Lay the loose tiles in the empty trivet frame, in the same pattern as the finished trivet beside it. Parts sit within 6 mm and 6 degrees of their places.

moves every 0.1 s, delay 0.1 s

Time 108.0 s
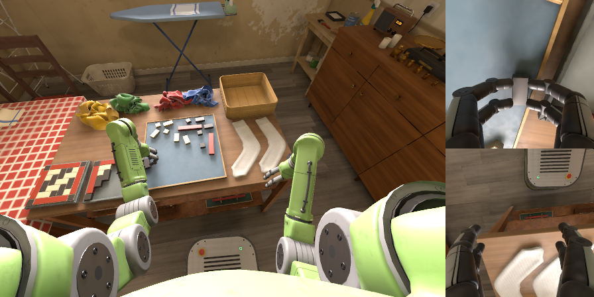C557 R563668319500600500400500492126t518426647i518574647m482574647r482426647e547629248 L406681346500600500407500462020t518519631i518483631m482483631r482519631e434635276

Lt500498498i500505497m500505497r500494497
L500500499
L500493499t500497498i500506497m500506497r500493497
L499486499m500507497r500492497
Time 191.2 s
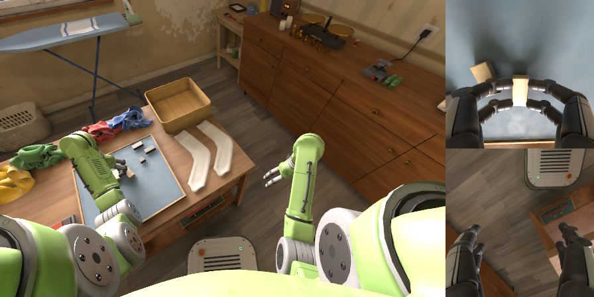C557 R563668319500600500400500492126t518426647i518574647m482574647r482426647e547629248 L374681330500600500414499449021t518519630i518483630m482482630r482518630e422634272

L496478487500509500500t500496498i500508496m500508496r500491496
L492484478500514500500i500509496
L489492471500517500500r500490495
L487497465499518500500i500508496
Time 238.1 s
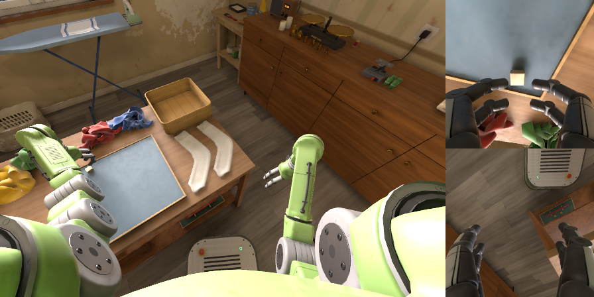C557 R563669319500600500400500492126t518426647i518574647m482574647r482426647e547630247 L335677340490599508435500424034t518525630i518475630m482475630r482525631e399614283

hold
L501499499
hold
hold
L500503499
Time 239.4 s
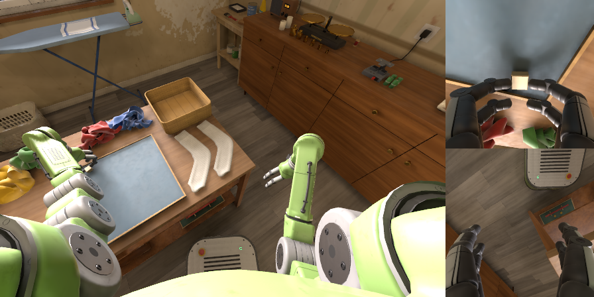C557 R563668319500600500400500492126t518426647i518574647m482574647r482426647e547630248 L334681341489599509436500423022t518519630i518481630m482481631r482519630e398614284

Lt500502500i500499500m500505500r500495500
Lm500505500r500495500
Lm500505500r500495500
Lm500505500r500495500
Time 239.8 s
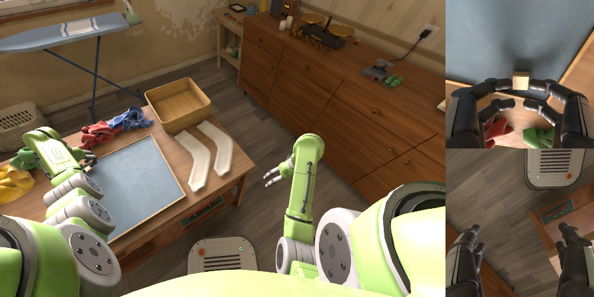C557 R563668319500600500400500492126t518426647i518574647m482574647r482426647e547630248 L334681341489599509436500423023t518521631i518481630m482486630r482513630e398614284

Lm500505500r500495500
Lm500505500r500495500
Lm500505500r500495500
Lt500496499i500502499m500502499r500499499
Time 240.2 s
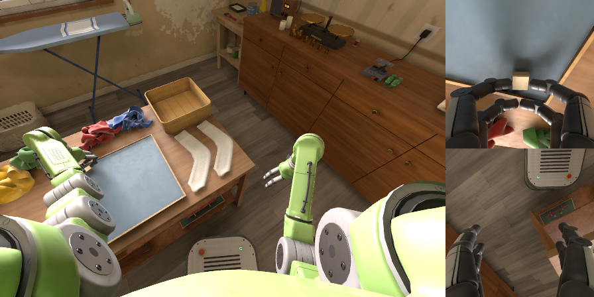C557 R563668319500600500400500492126t518426647i518574647m482574647r482426647e547630248 L334681341489599509436500423024t518521631i518481631m482492631r482507631e398614284

Lt500493498i500507497m500505496r500495496
Lt500493500i500505500m500503499r500498499
Lt500497500i500501500m500502499r500498499
L501498499t500496499i500505498m500505498r500495498
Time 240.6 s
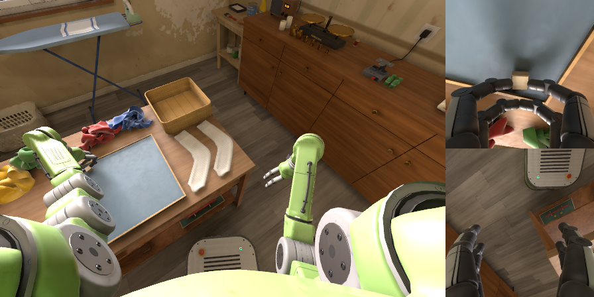C557 R563668319500600500400500492126t518426647i518574647m482574647r482426647e547630248 L334681341489599509436500423020t518518630i518482630m482494630r482506630e398614284

L501493499t500496497i500507496m500506496r500493496
L501485498t500495498m500507497r500493497
L503479491500501500500t500494497i500509496m500508496r500492496
L505478482500502500500t500493497m500509496r500492496
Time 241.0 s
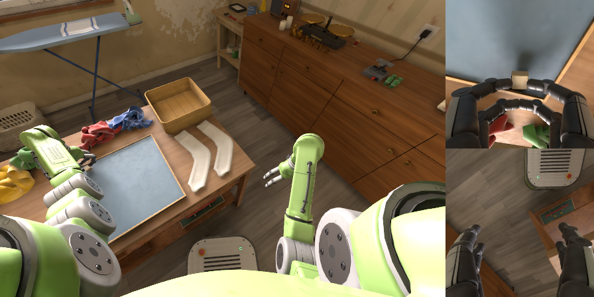C557 R563668319500600500400500492126t518426647i518574647m482574647r482426647e547630248 L334678341489599509436500423020t518517631i518482630m482494630r482506630e399614284

L507484471500503500500i500510496m500509495r500491495
L509492461499504500500t500492496i500511495m500510494r500490494
L511498453499504499500
L512500448499504499500
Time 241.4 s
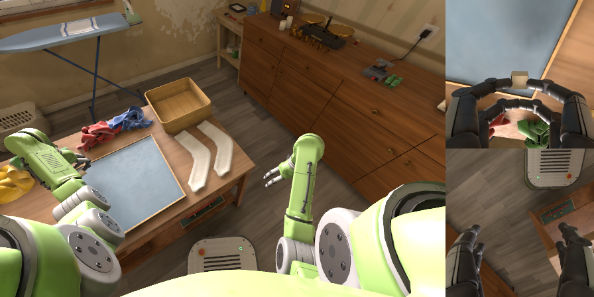C557 R563668319500600500400500492126t518426647i518574647m482574647r482426647e547630248 L336672330489599510433500426020t518517631i518481631m482494631r482506631e403622276

L512500446499505500500
L512500446499505500500
L512500446499504499500
L512500446499504499500
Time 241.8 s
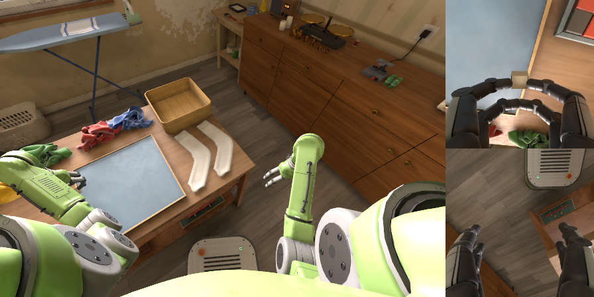C557 R563668319500600500400500492126t518426647i518574647m482574647r482426647e547630248 L342672305490599511427500431020t518517631i518481631m482494631r482506630e413632260

L512500446499505499500
L512500446499505499500
L512500446499504500500
L513500446500504500500
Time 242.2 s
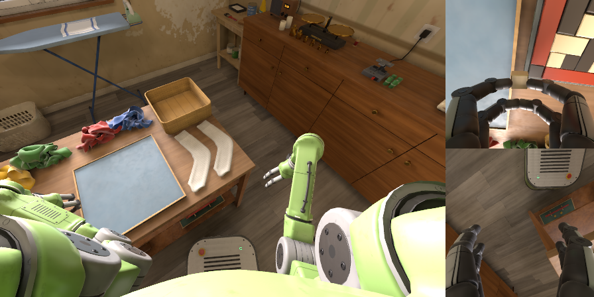C557 R563668319500600500400500492126t518426647i518574647m482574647r482426647e547630248 L346672286491599511423500436020t518517631i518481631m482494631r482506630e419635252

L513500446499504499500
L512500447499505499500
L510501453499505499500
L508502462499504500500
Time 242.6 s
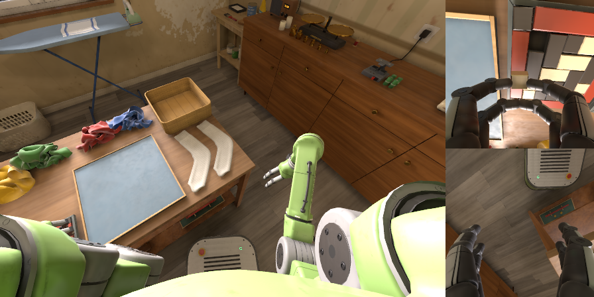C557 R563668319500600500400500492126t518426647i518574647m482574647r482426647e547630248 L351671263491599512419500441020t518517631i518481631m482494631r482506630e428637244

L506502474499503500500
L504502484
L502501492
hold
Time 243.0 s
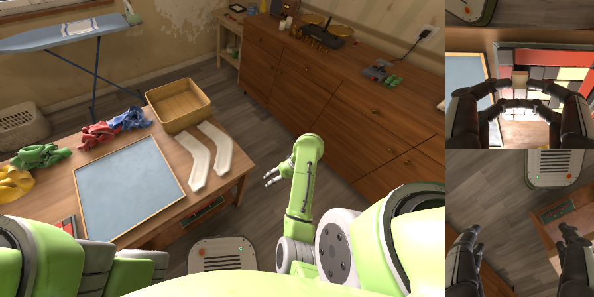C557 R563668319500600500400500492126t518426647i518574647m482574647r482426647e547630248 L354672252492599512417500445020t518517631i518481631m482494631r482506630e431637241

hold
hold
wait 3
L500502499500501500500
L499504498500502500500
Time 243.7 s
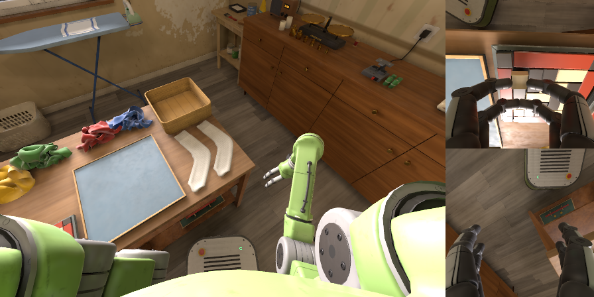C557 R563668319500600500400500492126t518426647i518574647m482574647r482426647e547630248 L354673251492599512417500445020t518517631i518481631m482494631r482506630e431637241

L500506498
L500507499
L501507499
L501506500
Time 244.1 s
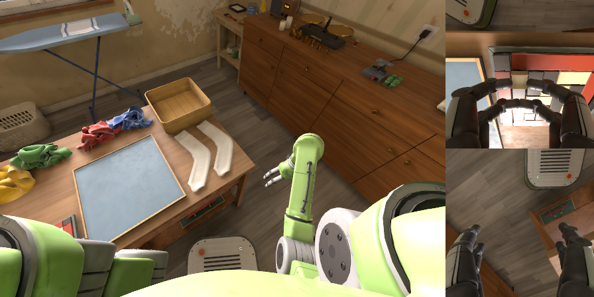C557 R563668319500600500400500492126t518426647i518574647m482574647r482426647e547630248 L354675251493599512416500446020t518517631i518481631m482494631r482506630e431638241

hold
L501501499t500494497i500509497m500508496r500492496
L501500499t500498499i500503499m500503499r500497499
L501501499t500501500i500499500m500499500r500501500
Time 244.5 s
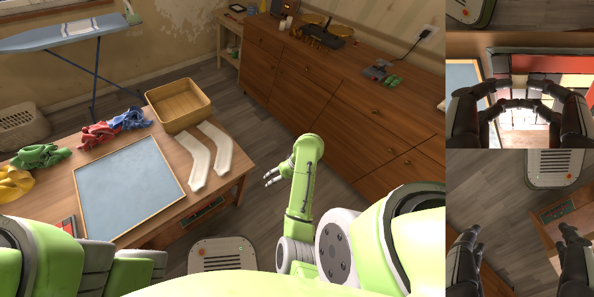C557 R563668319500600500400500492126t518426647i518574647m482574647r482426647e547630248 L354677251493599512416500446020t518517631i518481631m482494631r482506631e432638241

Lt500502500
Lt500503500i500497500m500498500r500502500
Lt500505500i500494500m500491500r500509500
Lt500507500i500491500m500484500r500516500
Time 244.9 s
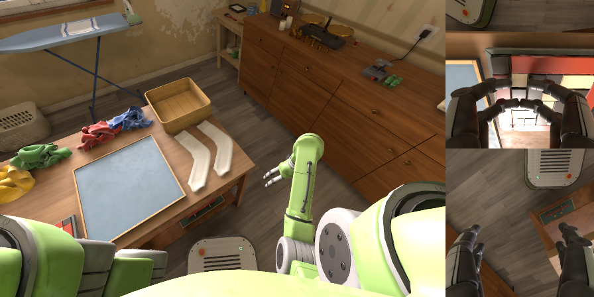C557 R563668319500600500400500492126t518426647i518574647m482574647r482426647e547630248 L354678250493599512416500446022t518519631i518480631m482493631r482507631e432639241

Lt500504500i500494500
Lt500501499i500498499
Li500502499
Li500504500
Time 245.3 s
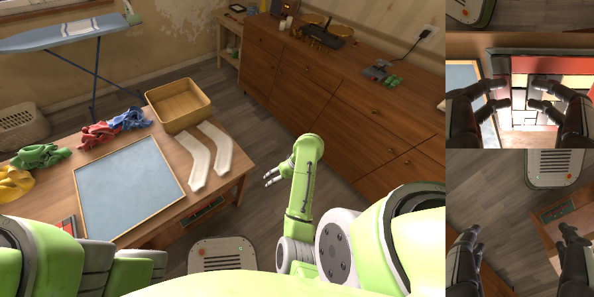C557 R563668319500600500400500492126t518426647i518574647m482574647r482426647e547630248 L354678250493599512416500446035t518524631i518473631m482478631r482522631e432639241

L501498500t500501500i500502500m500498499r500502499
L501493500
L500487500t500502501i500498500m500497500r500503500
L499481497t500508501i500493500m500493500r500508500
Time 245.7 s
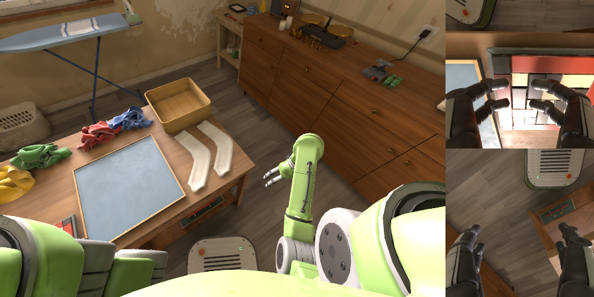C557 R563668319500600500400500492126t518426647i518574647m482574647r482426647e547630248 L354676251493599512416500446032t518524630i518476631m482476630r482524630e432638241

L498476494t500511505i500487507m500488507r500512507
L495474490t500513511i500484514m500485514r500515514
L493474487t500516514i500484514m500484514r500516514
L492475485t500516510i500483509m500483509r500517509
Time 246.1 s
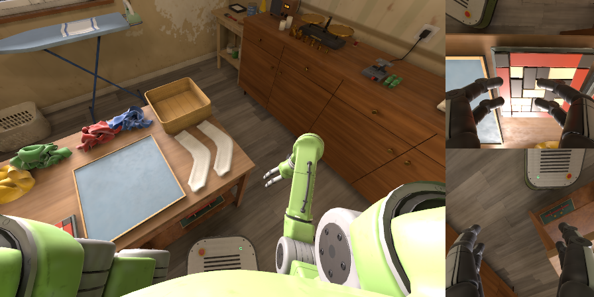C557 R563668319500600500400500492126t518426647i518574647m482574647r482426647e547630248 L353667248492599512416500446056t518536636i518463638m482464638r482537638e429634240

L492476484t500517504i500483503m500482503r500518503
L492476485t500519501i500482501m500482501r500518501
L494474488t500518500i500482500m500482500r500518500
L496464492t500517500i500484500m500484500r500515500
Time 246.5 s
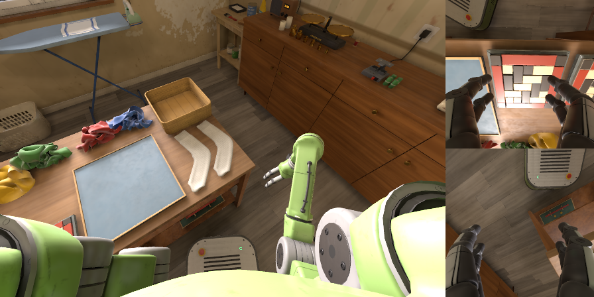C557 R563668319500600500400500492126t518426647i518574647m482574647r482426647e547630248 L349657242493599512416500446100t518558647i518442647m482442647r482559647e424627239

L498456495t500509500
L500468497m500496500r500504500
Re500501500 Lt500501500e503482500
hold
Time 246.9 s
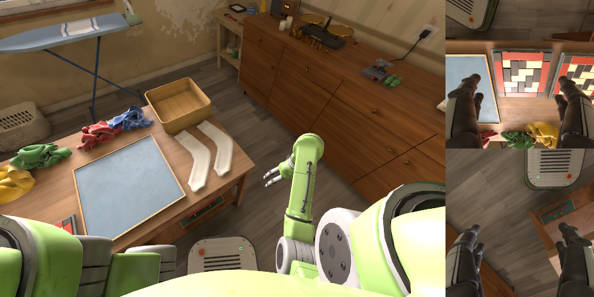C557 R563668319500600500400500492126t518426647i518574647m482574647r482426647e547630248 L348642240493599512416500446126t518573647i518425647m482426647r482574646e422613238

hold
hold
hold
hold
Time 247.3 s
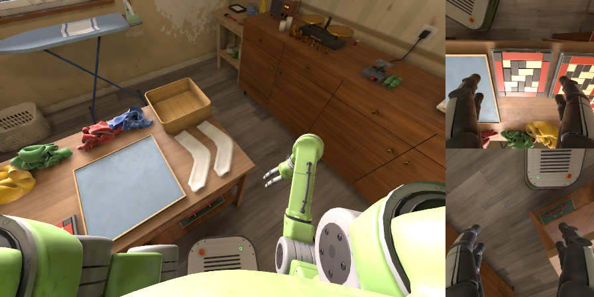C557 R563669319500600500400500492126t518426647i518574647m482574647r482426647e547631248 L348642240493599512416500446126t518574647i518426647m482426647r482574647e423612238

hold
hold
hold
hold
